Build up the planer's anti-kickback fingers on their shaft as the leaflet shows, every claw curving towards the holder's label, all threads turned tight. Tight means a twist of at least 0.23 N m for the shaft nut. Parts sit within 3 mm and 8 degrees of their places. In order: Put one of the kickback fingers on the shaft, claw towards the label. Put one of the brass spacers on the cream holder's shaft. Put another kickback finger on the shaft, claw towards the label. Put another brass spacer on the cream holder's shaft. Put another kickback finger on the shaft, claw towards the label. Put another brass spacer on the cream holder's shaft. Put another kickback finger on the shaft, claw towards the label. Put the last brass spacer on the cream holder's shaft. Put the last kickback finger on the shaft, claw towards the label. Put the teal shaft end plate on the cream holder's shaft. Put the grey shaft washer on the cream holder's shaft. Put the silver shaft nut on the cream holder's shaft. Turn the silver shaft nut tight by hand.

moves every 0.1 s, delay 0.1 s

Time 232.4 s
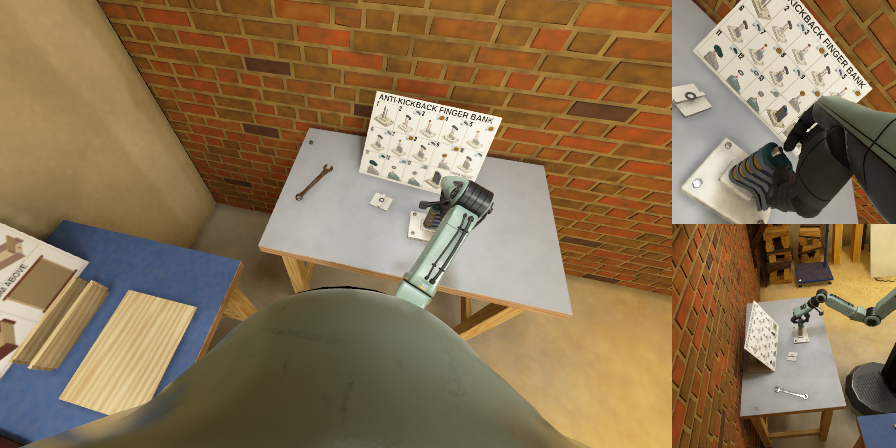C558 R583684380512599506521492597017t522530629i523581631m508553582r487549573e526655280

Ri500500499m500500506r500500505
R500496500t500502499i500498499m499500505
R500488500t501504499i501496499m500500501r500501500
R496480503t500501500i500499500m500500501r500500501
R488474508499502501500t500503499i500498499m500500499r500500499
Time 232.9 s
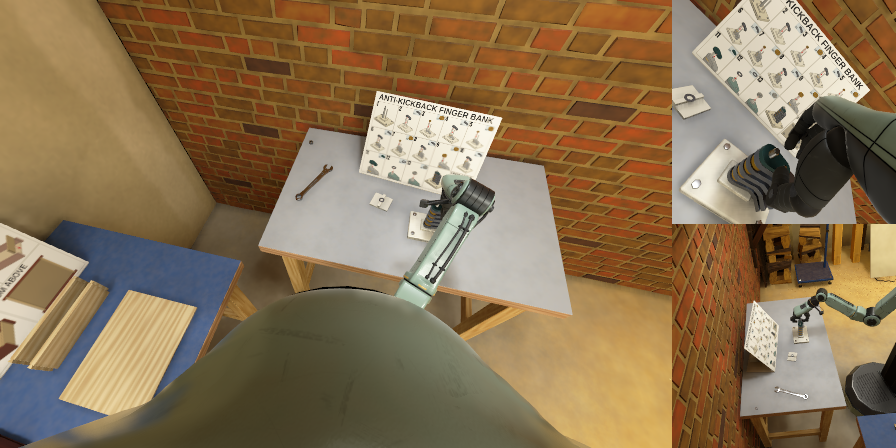C558 R583680380512599506521492597014t522533628i523579630m508553588r487549579e526654281

R477481516499504502500t500499500i500501500m500500501r500499501
R465497523499505503500
R460512527499506503500i500501501r500500501
R460521527499506503500
R462527525499506503500
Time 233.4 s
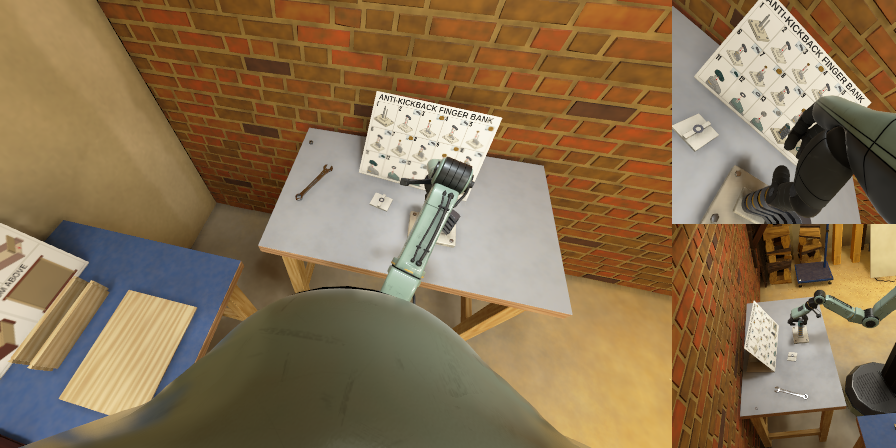C558 R567678391508600503530495595015t522532628i523580630m508553589r487548580e521653288

R464530524500506503500
R466532523501506503500
R467534522501505503500
R471534519500505503500
R477533515500505502500
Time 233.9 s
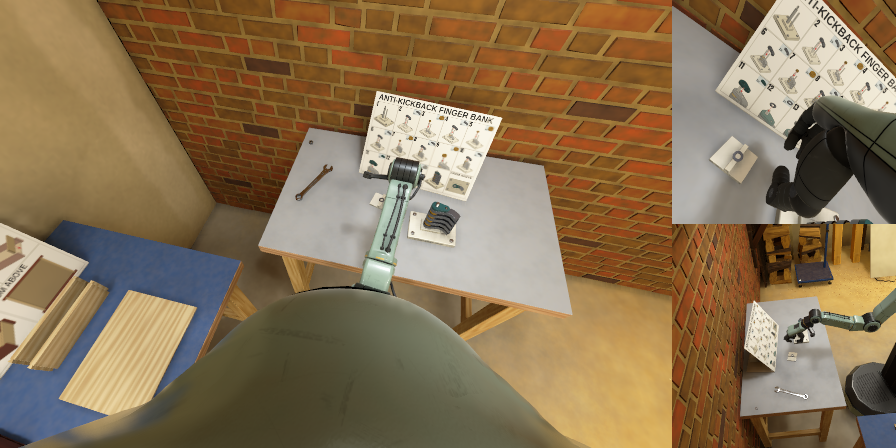C558 R550693403503600502539497592015t522532628i523580631m508553589r487548580e514653292

R485529510501503501500
R493522504501502501500
R499514501
R500506500
hold
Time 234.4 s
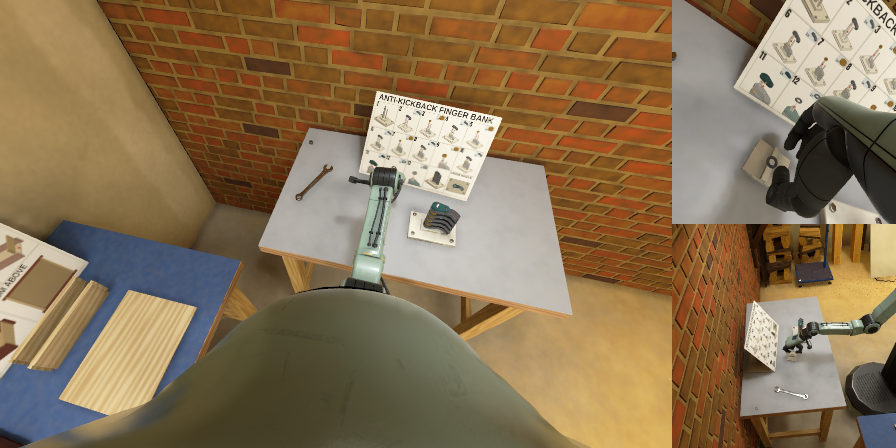C558 R542707407501600501545498589015t522532628i523580631m508553589r487548580e512652294

hold
R500505502
R500510504
R500512505
R500512503
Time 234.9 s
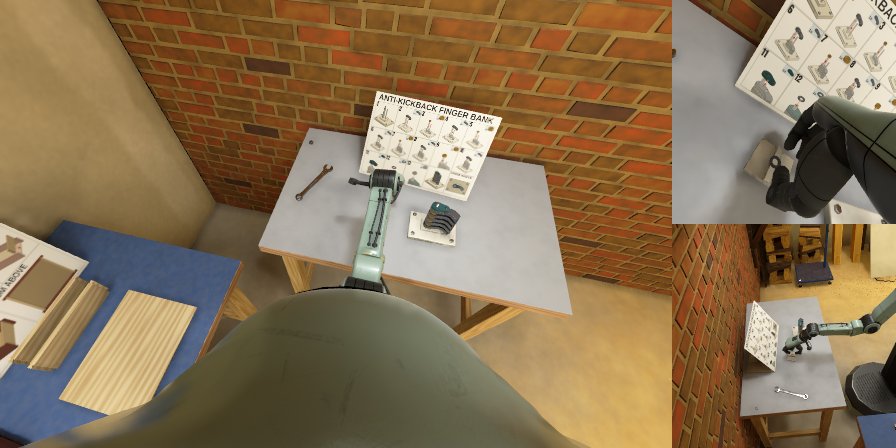C558 R542710409501600501545498589015t522532628i523580631m508553589r487548580e512651295

R500511501
R500508500
R500504500
hold
R500501500
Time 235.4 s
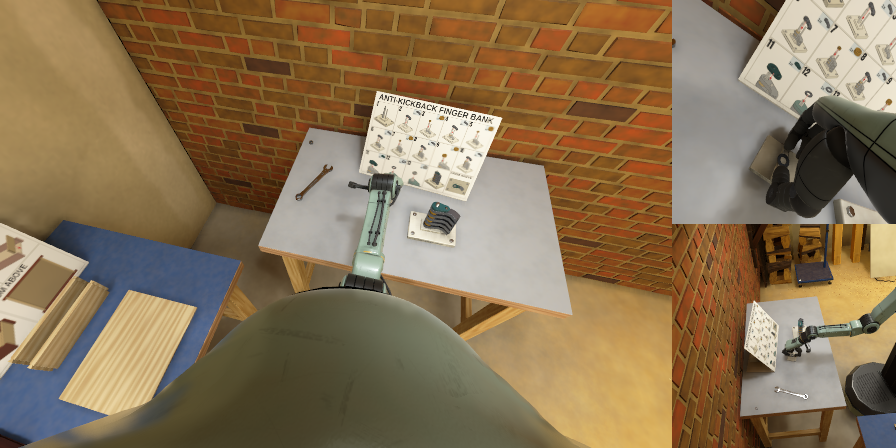C558 R542714409501600502545498590015t522532628i523580631m508553589r487548580e512650296

hold
Rt500501500i500498500
R500501500t500505500i500495500
R500502500
Ri501495500
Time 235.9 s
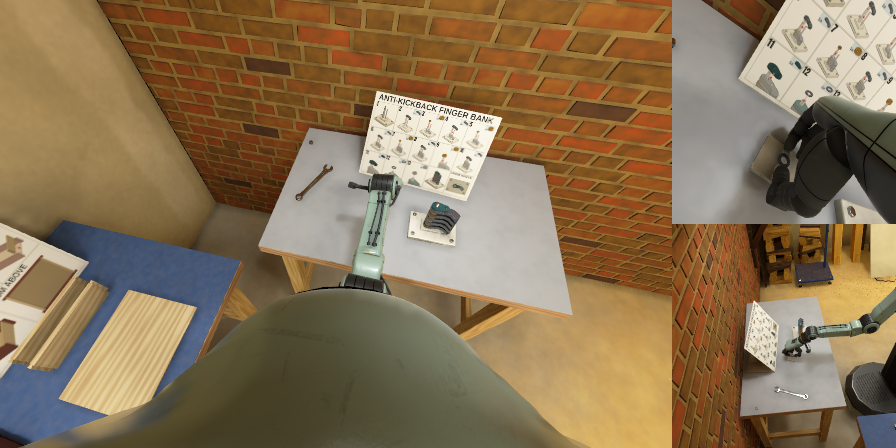C558 R542715409501600502545498590011t522535628i523577630m508553589r487548580e512650296

Ri501495500
Rt500501500i501495500
Rt500502500i500495500
Rt500503500i500496500
Rt500500499i500499500
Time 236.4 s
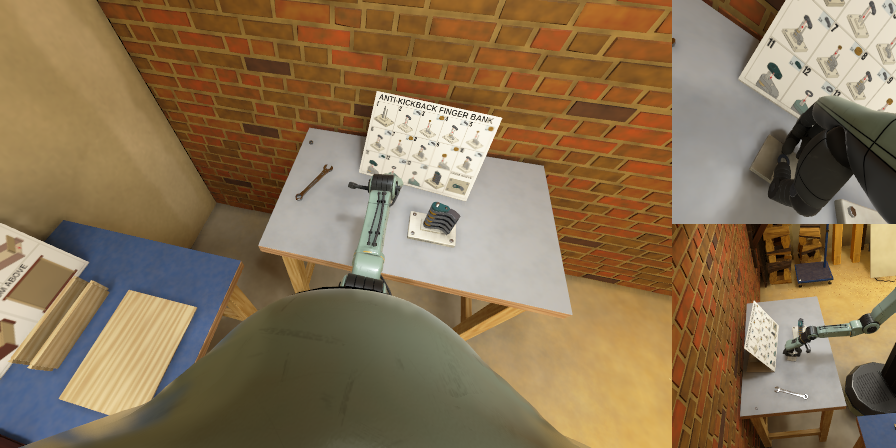C558 R542715409501600502545498590005t522537629i524571631m508553589r487548580e512650296

Rt500502499i500498499m500500497r500500497
Rm500500496r500500496
Rt500504499i500497499
Rm500500496r500500496
Rm500500496
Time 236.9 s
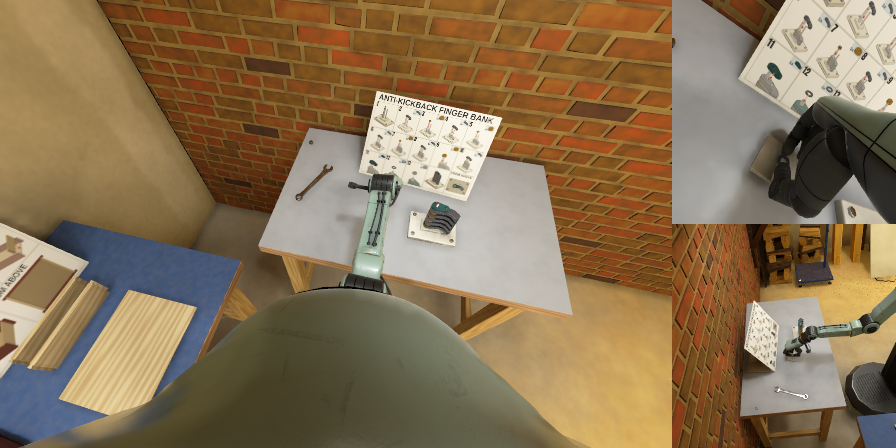C558 R542715409501600502545498590005t522537629i524571631m508553586r487548576e512650296

Rm500500496r500501497
hold
hold
R501497500m500500499r500501498
R501491499
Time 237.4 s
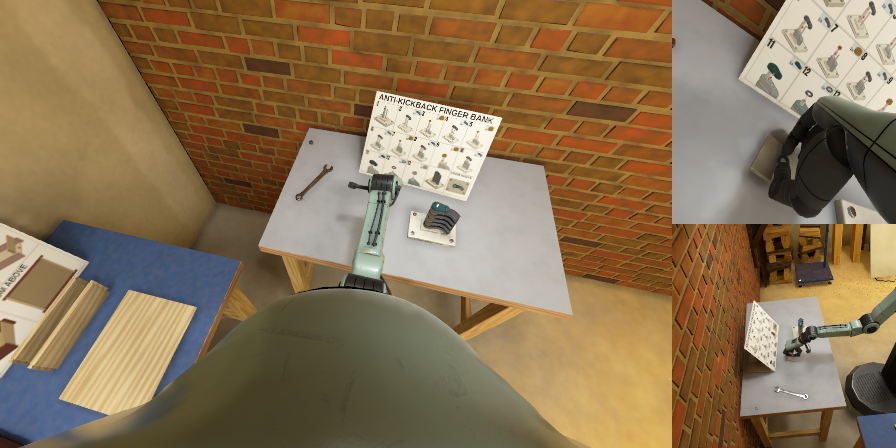C558 R542714409501600502545498590005t522538629i524571631m508553581r487550572e512650296

R503482498t500503499
R506474495500501500500t500502499r500500501
R513465490m500500501
R520460484500501501500
R526458480
